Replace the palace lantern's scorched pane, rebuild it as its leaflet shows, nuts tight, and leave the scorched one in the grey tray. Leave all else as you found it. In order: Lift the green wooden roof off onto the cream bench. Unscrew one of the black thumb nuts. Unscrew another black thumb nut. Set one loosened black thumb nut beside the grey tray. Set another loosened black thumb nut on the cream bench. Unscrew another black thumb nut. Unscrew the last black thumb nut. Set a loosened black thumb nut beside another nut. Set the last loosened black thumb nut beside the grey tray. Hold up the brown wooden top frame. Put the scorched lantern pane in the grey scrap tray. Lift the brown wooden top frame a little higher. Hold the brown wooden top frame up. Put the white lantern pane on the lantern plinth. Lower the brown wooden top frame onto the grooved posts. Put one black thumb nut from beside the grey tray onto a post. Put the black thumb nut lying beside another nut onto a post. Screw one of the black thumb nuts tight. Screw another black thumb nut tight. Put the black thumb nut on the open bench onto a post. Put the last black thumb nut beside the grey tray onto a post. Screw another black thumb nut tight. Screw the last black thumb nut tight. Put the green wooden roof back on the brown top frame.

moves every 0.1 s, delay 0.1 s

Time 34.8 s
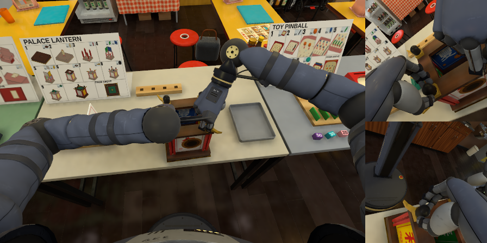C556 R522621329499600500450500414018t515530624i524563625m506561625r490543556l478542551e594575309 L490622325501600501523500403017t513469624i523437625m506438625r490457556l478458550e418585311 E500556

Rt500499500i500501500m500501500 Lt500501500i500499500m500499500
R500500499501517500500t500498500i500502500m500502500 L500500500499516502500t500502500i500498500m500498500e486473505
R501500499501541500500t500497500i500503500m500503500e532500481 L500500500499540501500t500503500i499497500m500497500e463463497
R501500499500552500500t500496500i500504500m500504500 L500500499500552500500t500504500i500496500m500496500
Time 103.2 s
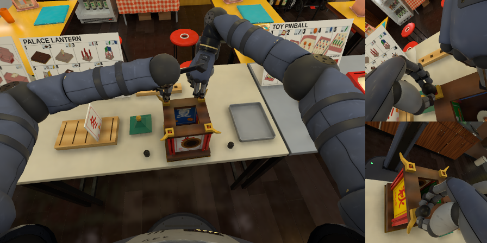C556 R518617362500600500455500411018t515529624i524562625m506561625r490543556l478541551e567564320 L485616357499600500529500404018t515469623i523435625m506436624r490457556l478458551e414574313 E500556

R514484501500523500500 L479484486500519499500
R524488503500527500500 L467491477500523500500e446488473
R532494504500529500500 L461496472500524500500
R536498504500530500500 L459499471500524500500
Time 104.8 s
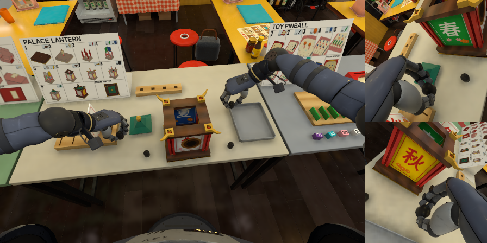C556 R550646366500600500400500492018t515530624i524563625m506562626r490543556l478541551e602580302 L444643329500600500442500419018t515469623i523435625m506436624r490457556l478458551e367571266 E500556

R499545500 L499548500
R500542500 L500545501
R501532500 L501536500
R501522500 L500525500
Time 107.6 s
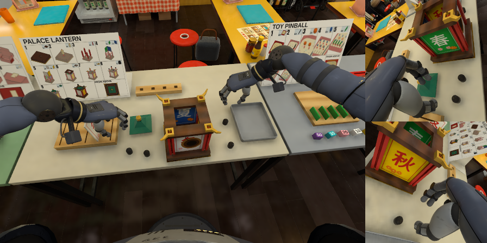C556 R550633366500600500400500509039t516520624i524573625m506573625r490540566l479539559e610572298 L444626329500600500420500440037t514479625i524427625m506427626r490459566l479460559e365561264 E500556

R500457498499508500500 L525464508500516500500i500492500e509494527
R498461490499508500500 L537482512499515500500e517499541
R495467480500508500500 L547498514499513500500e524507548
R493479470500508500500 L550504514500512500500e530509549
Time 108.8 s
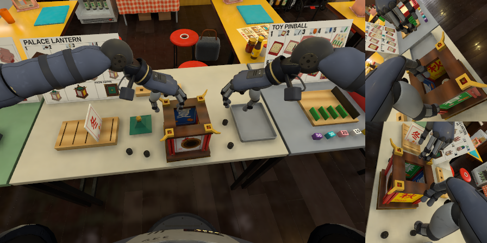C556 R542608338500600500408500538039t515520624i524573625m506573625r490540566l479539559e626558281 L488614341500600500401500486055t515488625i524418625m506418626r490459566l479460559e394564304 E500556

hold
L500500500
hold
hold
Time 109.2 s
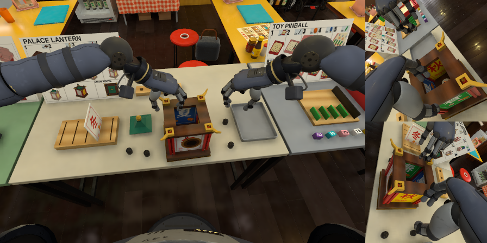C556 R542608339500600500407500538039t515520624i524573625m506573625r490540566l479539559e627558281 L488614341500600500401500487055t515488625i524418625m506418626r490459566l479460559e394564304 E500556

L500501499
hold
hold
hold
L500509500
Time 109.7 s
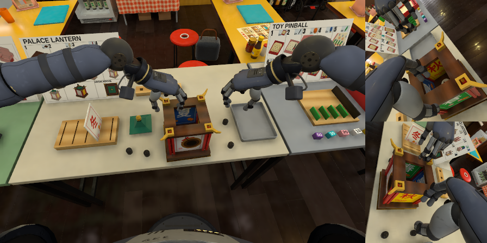C556 R542608339500600500407500538039t515520624i524573625m506573625r490540566l479539559e627558281 L488614341500600500401500487055t515488625i524418625m506418626r490459566l479460559e394564304 E500556

L500518500
R499500500 L500520500e501506499
L500519500
L500516500
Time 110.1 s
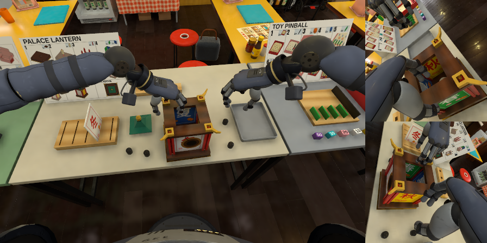C556 R542608339500600500407500538039t515520624i524573625m506573625r490540566l479539559e627558281 L488622341500600500401500486055t515488625i524418625m506418626r490459566l479460559e394568304 E500556

L500513499
R501500499 L501511500
L501511500
L500507499
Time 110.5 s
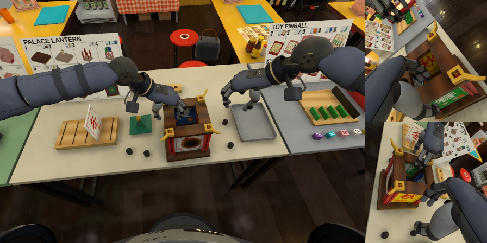C556 R542608338500600500407500538039t515520624i524573625m506573625r490540566l479539559e627558281 L489628341500600500401500487055t515488625i524418625m506418626r490459566l479460559e395571304 E500556

hold
hold
Lt500494500i500504500m500505500
Lt500486500i500512500m500513500
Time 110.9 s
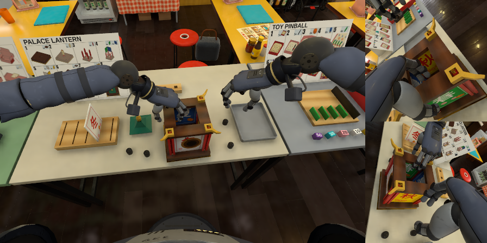C556 R542608338500600500407500538039t515520624i524573625m506573625r490540566l479539559e627558281 L489629341500600500401500487055t515488625i524418625m506418626r490459566l479460559e395571304 E500556

Li500512500
Lt500488499i500512500m500513499
Lt500499499i500501500m500502499
Lt501488497i499504499m500505498r500500499l500500499
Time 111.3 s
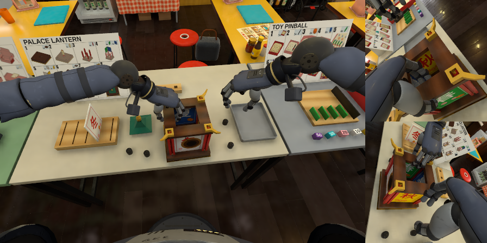C556 R542608338500600500407500538039t515520624i524573625m506573625r490540566l479539559e627558281 L488629341500600500401500486035t515479625i524429626m506429626r490459566l479460559e395571304 E500556

Lt502477494i498508498m499509496r500500497l500500497
Lt502471491i498512497m499513495
Lr500500497
Lt502472491i499514496m500515495r500500497l501499498
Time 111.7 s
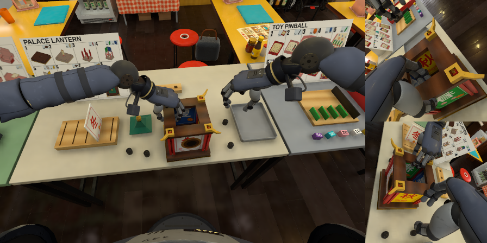C556 R542608338500600500407500538039t515520624i524573625m506573625r490540566l479539559e627558281 L488629341500600500401500487033t515477624i523429625m506429625r490459563l479460556e395571304 E500556

L500499500500501500500l501499498
Lr500500497l501499498
L500500500500500500500l500500498
Lr500499497l500500498
hold
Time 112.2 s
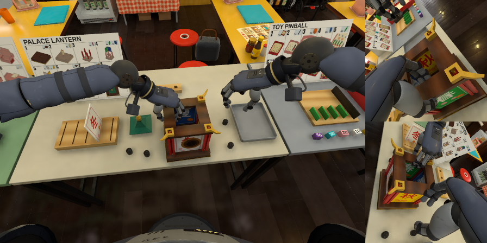C556 R542608338500600500407500538039t515520624i524573625m506573625r490540566l479539559e627558281 L488629341500600500401500487033t515477624i524429625m507429625r490459559l479459553e395571304 E500556

Lr500499498l500499498
hold
hold
Lr500499499
L500499500
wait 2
L500495500
L500491500
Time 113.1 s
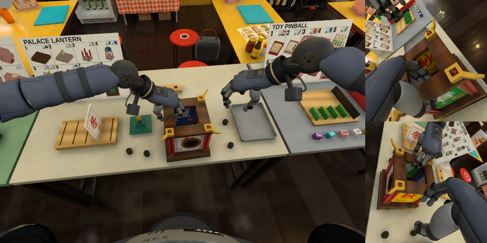C556 R542608338500600500407500538039t515520624i524573625m506573625r490540566l479539559e627558281 L488629341500600499401500487033t515477624i524429625m507429625r490458556l478458551e395571304 E500556

L500489499
L500489499
L500489500
L500489500
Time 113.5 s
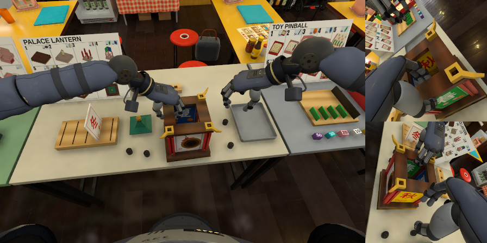C556 R542608338500600500407500538039t515520624i524573625m506573625r490540566l479539559e627558281 L488624341500600500401500487033t515477624i524429625m507428626r490458556l478458551e394569304 E500556

L500490500
L500490500
L500490499
L500491499
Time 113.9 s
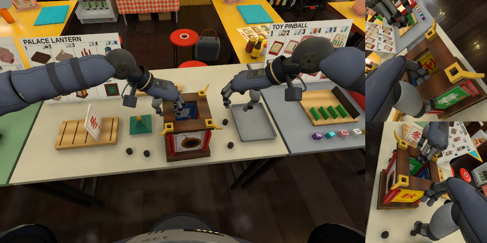C556 R542608338500600500407500538039t515520624i524573625m506573625r490540566l479539559e627558281 L488620341500600500401500487033t515477624i524429625m507428626r490458556l478458551e394567304 E500556

L500494500
L500497500
hold
hold
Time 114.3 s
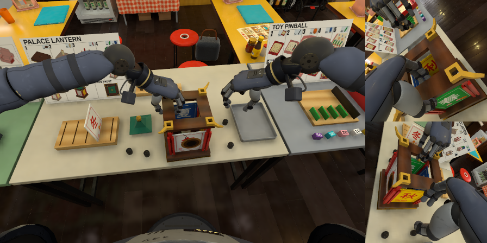C556 R542608338500600500407500538039t515520624i524573625m506573625r490540566l479539559e627558281 L488618341500600499401500487033t515477624i524429625m507428626r490458556l478458551e394566304 E500556

R492502498500507500500t500504500i500495500m500495500 L490499497
R484505495500513500500 L479499495e481495486
R479505493500516499500i500495500m500495500 L471498493501499499500
R478505492500517499500t499504500i500496500m500496500 L468498492
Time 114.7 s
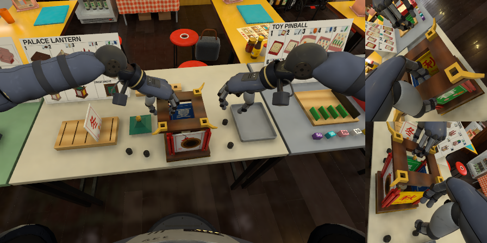C556 R537610337500600500415500553031t516523624i524568625m506568625r490540566l479539559e625558283 L481617339500600500401500486033t515477624i524429625m507428626r490458556l478458551e387565299 E500556

R478506492500518500500 L468499492t503473492r499499499
R479506493500518501500t500503500 L469498493
R479506493500518500500i499498500m500499500 L470498493
R479506493500518500500t501506499i499497499m500497499r500500499l500500499 L470499493
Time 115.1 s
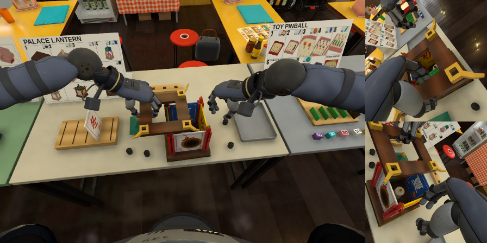C556 R527613334500600499432501573024t515526624i524565625m506566625r490540566l479539559e620561290 L466617336500600500401500486033t515477624i524429625m507429626r490457556l478458551e378564289 E500556

R478506493501518500500t500501500i500499500m500499500r499500500l501500500 L469499492
R478506493501518500500i500501500m500501500r500500501 L468498492
R477506492500518500500r500500501l500500501 L468498492
R478506493500518500500 L469498493
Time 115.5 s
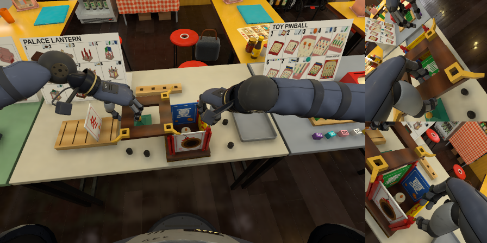C556 R518616331500600500455500589023t515528624i523565625m506565625r490540566l479539560e610567300 L453616333500600500401500486033t515477624i524429625m507429626r490457556l478458551e371563278 E500556

R479506493500518500500 L469498493e489493478
R480506493500518500500 L470499493e490491479
R481505493500516500500 L474498494
R484504494500513499500 L479498495
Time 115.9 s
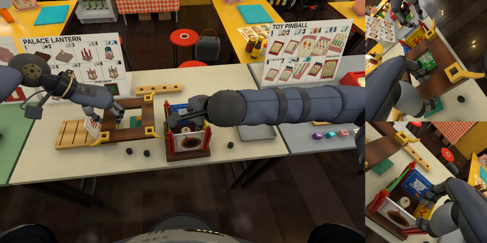C556 R508618328499600500480500598023t515527624i523565625m506566625r490540566l478539560e595573308 L440616330500600501401500486033t515477624i524429625m507429626r490457556l478458551e366559268 E500556

R491503497500507499500 L488499497
R498501499500502500500
hold
hold
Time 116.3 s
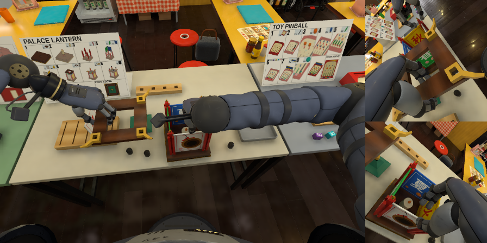C556 R506619327500600500487500599023t515527624i523565625m506566625r490540566l478539560e590575310 L436616329500600500401500486033t515477624i524429625m507429626r490457556l478458551e366559266 E500556

hold
hold
R499500500 L499500499
R499500500
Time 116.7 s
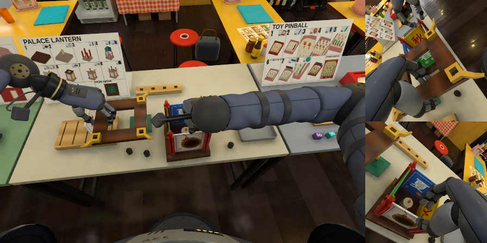C556 R506619327500600500487500599023t515527624i523565625m506566625r490540566l478539560e591575310 L436616329500600500401500486033t515477624i524429625m507429626r490457556l478458551e366559266 E500556

hold
L501499500
hold
hold
R501508500t500503500i500499500m500499500e501501499
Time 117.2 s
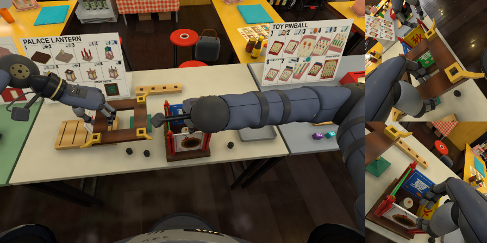C556 R506619327500600500487500599023t515527624i523565625m506566625r490540566l478539560e590575311 L436616329500600500401500486033t515477624i524429625m507429626r490457556l478458551e365559266 E500556

R501517500t500509498i500496499m500496499r500500498l500501498e501506497
R501520500t500504500i500498500m500498500r500500499l500500499e501509496
R500520500t500499500i500501500m501500500r500500501e500508497
R500518500r500500501l501500501
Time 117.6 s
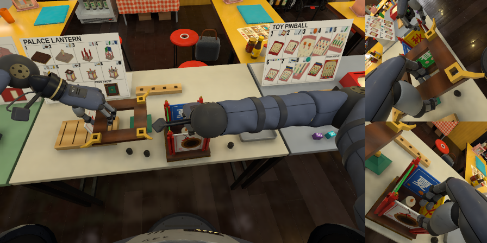C556 R506626327500600500487500599015t515533623i523563625m506563625r490540565l478539559e590578309 L436616329500600500401500486033t515477624i524429625m507429626r490457556l478458551e365559266 E500556

R500515499m500501500
R501513499
R501512500
R500508500
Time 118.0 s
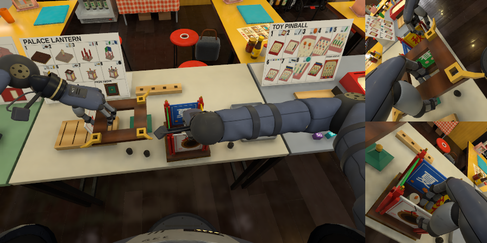C556 R506633327500600500486500599021t515529624i523565625m506565625r490540566l479539559e591581308 L436616329500600500401500486033t515477624i524429625m507429626r490457556l478458551e365559266 E500556

hold
hold
Rt500503500i500497500m500496500
Rt500504500i500496500
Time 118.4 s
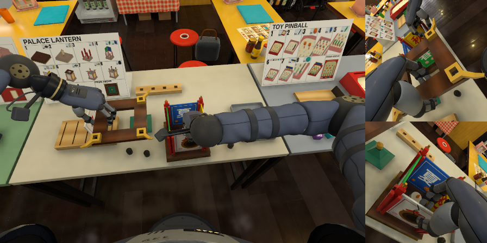C556 R506634327500600500487500599021t515529624i523565625m506565625r490540566l479539560e591582308 L436616329500600500401500486033t515477624i524429625m507429626r490457556l478458551e365559266 E500556

Ri500496500m500495500
Rt500503500i500496500m500495500
Rt500503500i500496500m500495500
Ri500496500m500495500
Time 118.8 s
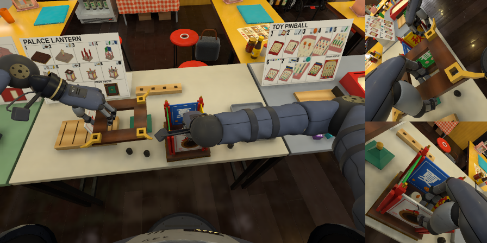C556 R506634327500600500486500599010t515534624i523559625m506557625r490540566l479539560e591582308 L436616329500600500401500486033t515477624i524429625m507429626r490457556l478458551e365559266 E500556

Rt500503500i500495500m500495500
Rt500503500i500495500m500495500
Rt500503500i500495500m500496500
Rt500499500i500496500m500499500
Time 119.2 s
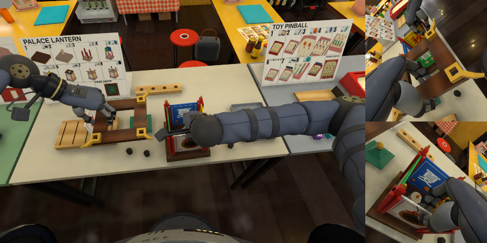C556 R506634327500600500486500599002t515536624i524554626m506553626r490540566l479539560e591582308 L436616329500600500401500486033t515477624i524429625m507429626r490457556l478458551e365559266 E500556

Rt502517493i498492496m499492495r500500498l500500499
Rt504535482i496485492m499484489r500500497l500500497
Rt507545471i495479488m498478485
Rt507543472i496479488r500500497l501500497
